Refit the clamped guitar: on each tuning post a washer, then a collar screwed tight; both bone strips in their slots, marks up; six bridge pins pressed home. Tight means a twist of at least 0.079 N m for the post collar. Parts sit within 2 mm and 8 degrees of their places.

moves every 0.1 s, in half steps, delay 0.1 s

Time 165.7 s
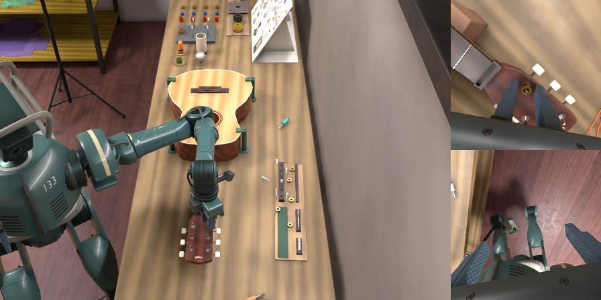C544 R357754423500600501412500452110e285717427 L481809491500600500548500412025e474775563

L500500500500574500500
L499500502502598501500
L499500502502612501500
L499500502502614501495
L499500502502614501504
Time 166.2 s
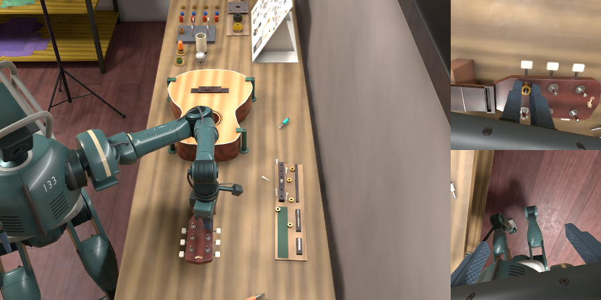C544 R357754423500600501412500452110e285717427 L481809491500600500472500404013e474774563

L499500502502616501500
L499500502503614499500
L501500503503614499500
L501500503503614499500
L501500503503608499500
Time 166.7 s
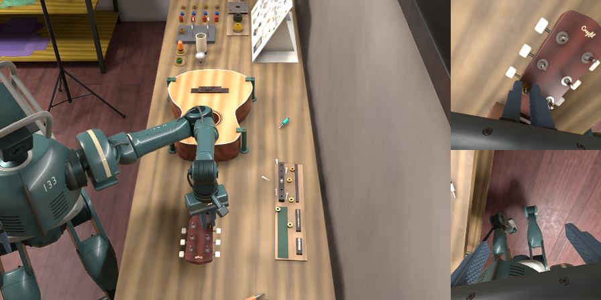C544 R357754423500600501412500452110e285717427 L481809491500600499406500467013e474774563

L501500503503582499500
L501500503503556499500
L501500503503542499500
L501500503503538499500
L501500503501536498500
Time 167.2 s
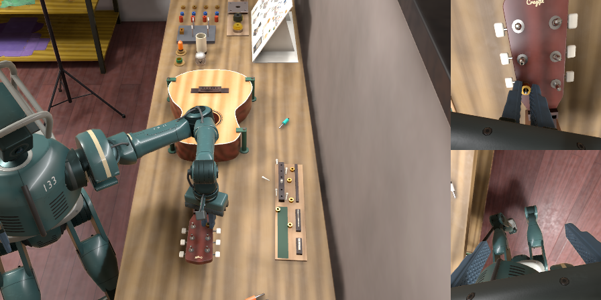C544 R357754423500600501412500452110e285717427 L480809491500600499408500538013e474774563

L501500503501542498500
L501500503503568499500
L501500503503596499500
L502500504503610499500
L502500504503612499500
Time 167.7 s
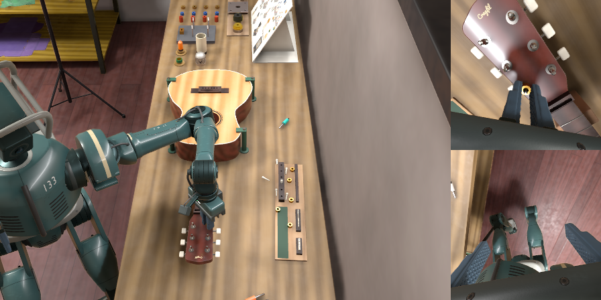C544 R357754423500600501412500452110e285717427 L480809491500600500448500585013e474774563

L502500504503612499500
L502500501503614499500
L502500501503616499500
L502500501503616499500
L502500501503614499500
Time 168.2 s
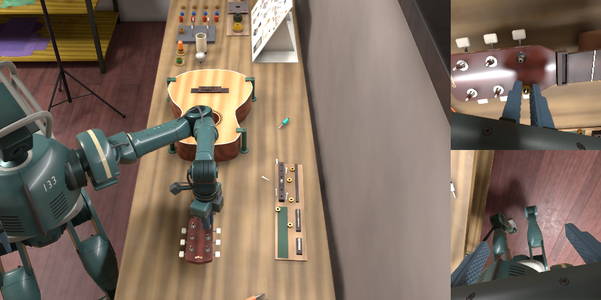C544 R357754423500600501412500452110e285717427 L480809491500600500547500588013e474774563

L502500501503606499500
L502500501501568498500
hold
hold
hold
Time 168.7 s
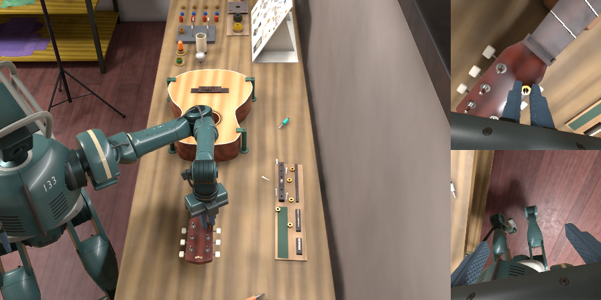C544 R357754423500600501412500452110e285717427 L480809491500600500589500545013e474774563

L502500501500480500513
L502500501500456500500
L500500500501424498500
L498500499501396498500
L498502499498382499500
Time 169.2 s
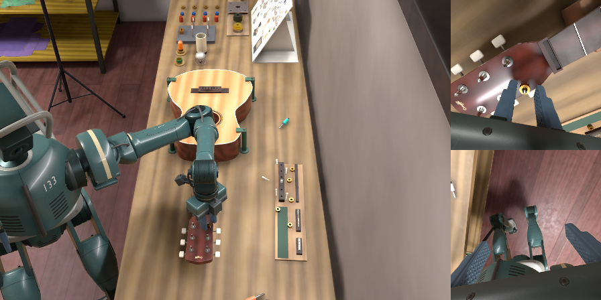C544 R357754423500600501412500452110e285717427 L481809491500600500564499577026e474774563

L500500500498380499500
L500500500498380499500
L500500500500378500500
L500500500500378500500
L500500500498378499500
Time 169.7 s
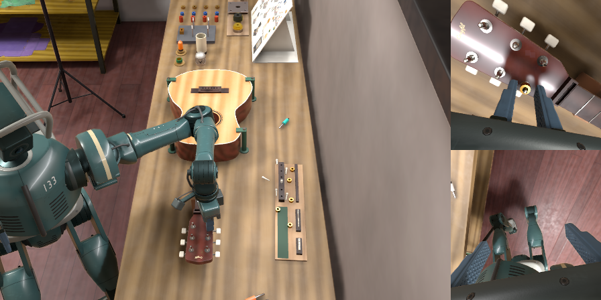C544 R357754423500600501412500452110e285717427 L480809491500600501460500592026e474774563

L500500500498378499500
L500500500498378499500
L500500500498378499500
L500500500498380499500
L500500500498378499500
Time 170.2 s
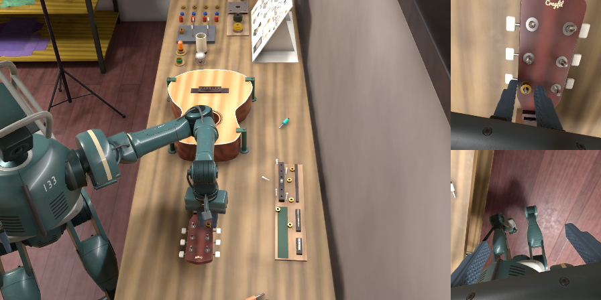C544 R357754423500600501412500452110e285717427 L481809491501600500401500516026e474774563

L500500500500378500500
L500500500500378500500
L500500500498380499500
L500500500498380499500
L500500500498380499500
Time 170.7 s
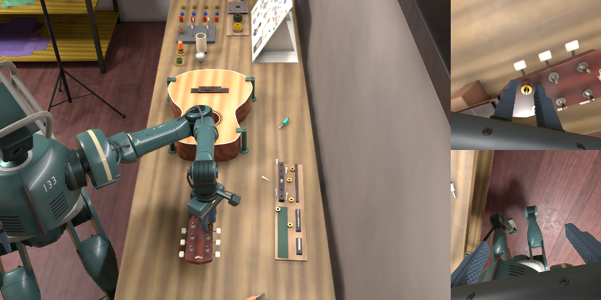C544 R357754423500600501412500452110e285717427 L481809491500600500442500419026e474774563

L500500500500378500500
L500500500500380500500
L500500500498378499500
L500500500498378499500
L500500500498378499500
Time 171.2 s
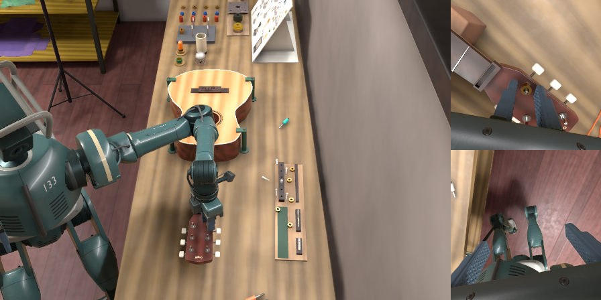C544 R357754423500600501412500452110e285717427 L481809491501600500556500417026e474773563

L500500500500386500500
L500500500500428500500
hold
L500500500500496500500
hold
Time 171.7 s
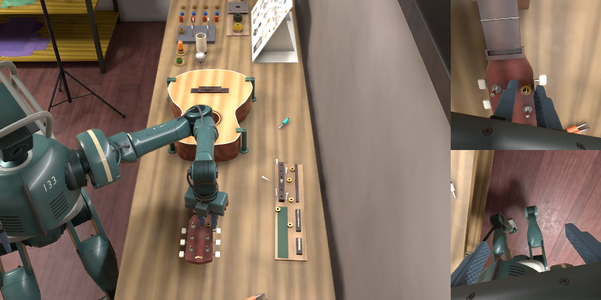C544 R357754423500600501412500452110e285717427 L481809491501600500595500469026e474773563

L500500500500504500482
L500500500500520500500
L500500500500542500500
L500500500500572500500
L500500500502600501500
L500500500502610501500
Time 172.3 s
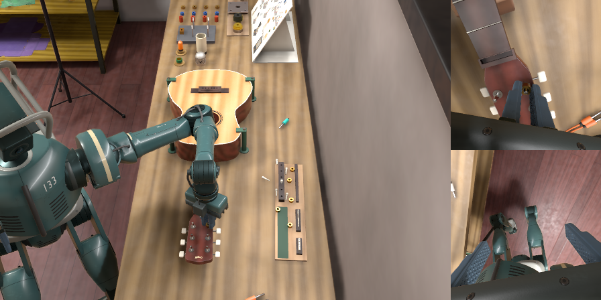C544 R357754423500600501412500452110e285717427 L481809491501600500581499442013e474773563

L500500500502612501500
L499500502502614501504
L499500502502614501500
L499500502502614501500
L499500502502610501500
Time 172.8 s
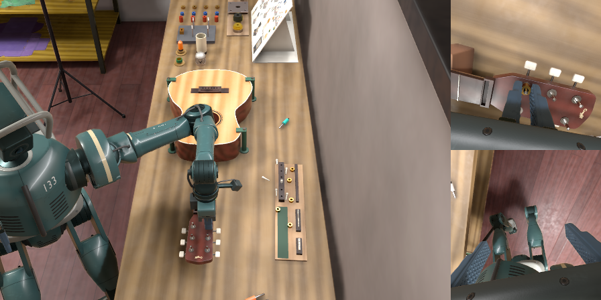C544 R357754423500600501412500452110e285717427 L481809491501600499492499400013e474773564

L499500502503582499500
L499500502503556499500
L499500502503542499500
L499500502503538499500
L501500503502538501500
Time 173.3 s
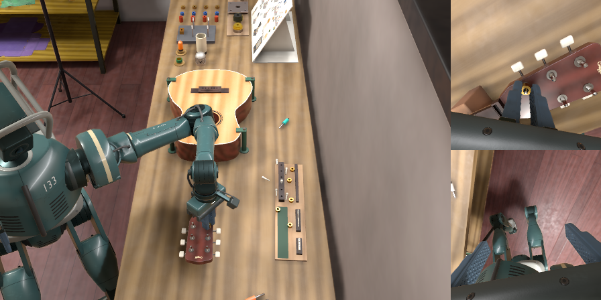C544 R357754423500600501412500452110e285717427 L481809491500600499430500428013e474773563

L501500503502542501500
L501500503503568499500
L501500503503596499500
L501500503502610501500
L501500503502614501500
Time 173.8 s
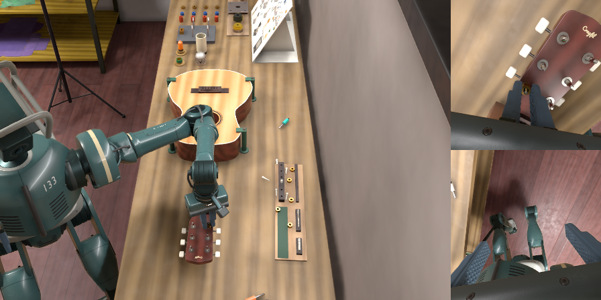C544 R357754423500600501412500452110e285717427 L481809491500600500403500476013e474773563

L501500503503612499500
L501500503503614499500
L501500503503616499500
L501500503502608501500
L502500504502582501500
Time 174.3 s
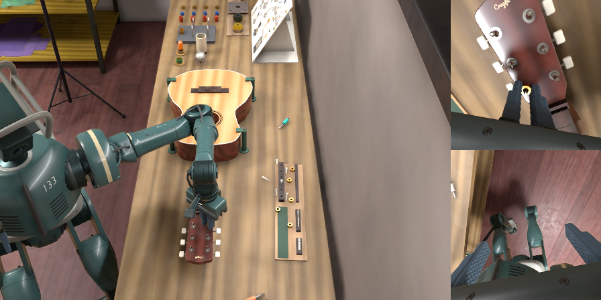C544 R357754423500600501412500452110e285717427 L480809491500600500424501565013e474773563

L502500504503556499500
L502500504503540499500
L502500501503536499500
L502500501503536499500e504508498
L503500502500542500500
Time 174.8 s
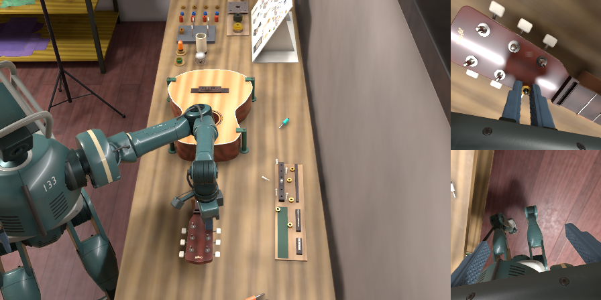C544 R357754423500600501412500452110e285717427 L480809491500600500479500598013e474773563

L503500502502568501500
L502500501503596499500
L502500501501612498500
L502500501501614498500
L502500501501612498500
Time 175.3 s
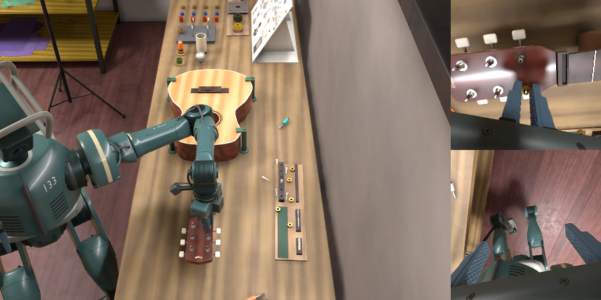C544 R357754423500600501412500452110e285717427 L480809491500600500537500593013e474773563

L502500501501606498500
L502500501501568498500
hold
hold
hold
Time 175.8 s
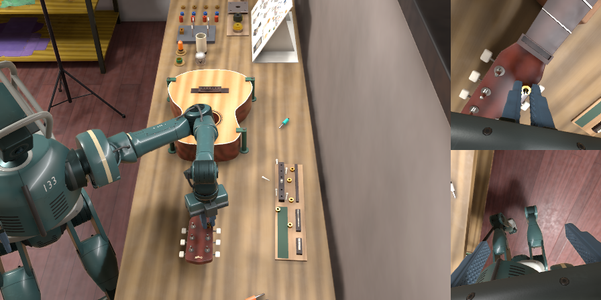C544 R357754423500600501412500452110e285717427 L480809491500600500593500536013e474773564

L502500501501480498512
L502500501501456498500
L500500500500424500500
L498500499498396499500
L498500499498382499500
